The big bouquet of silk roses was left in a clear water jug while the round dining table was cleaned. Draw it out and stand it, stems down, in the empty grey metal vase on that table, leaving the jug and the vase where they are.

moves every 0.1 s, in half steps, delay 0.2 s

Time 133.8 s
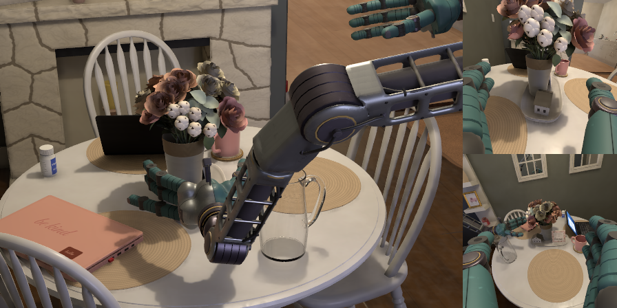C525 R588638753404518477479515597201t500381732i537616735m500616735r463616735e704519742 L472707677478500598597495522202t500620732i537384735m500383735r463336707e535613550

hold
hold
L502496501
hold
L501496502
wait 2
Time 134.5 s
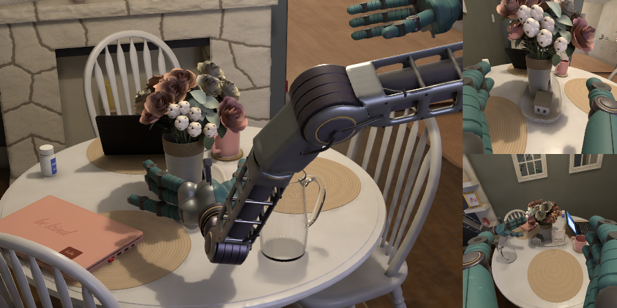C525 R589638753404518477479515597201t500381732i537616735m500616735r463616735e704519742 L472707677478500598597495522202t500620732i537384735m500383735r463336707e535614550

hold
hold
hold
hold
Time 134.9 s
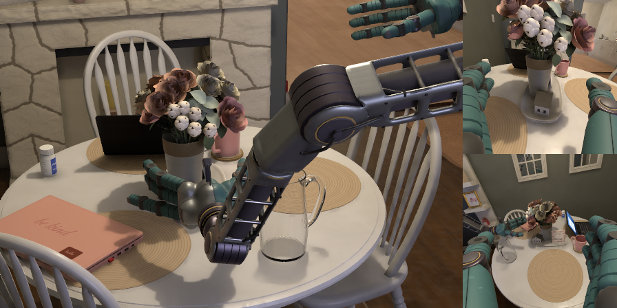C525 R588638753404518477479515597201t500381732i537616735m500616735r463616735e704519742 L472707677478500598597495522202t500620732i537384735m500383735r463336707e535614550

hold
hold
hold
hold
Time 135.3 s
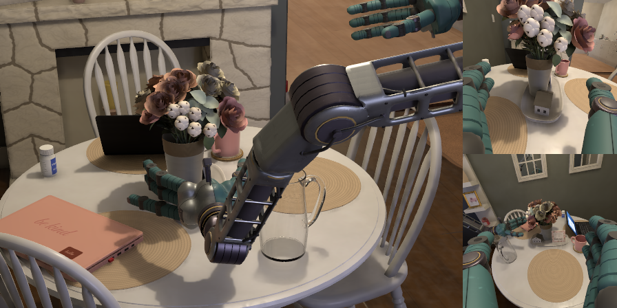C525 R589638753404518477479515597201t500381732i537616735m500616735r463616735e704519742 L472707677478500598597495522202t500620732i537384735m500383735r463336707e535614550

done
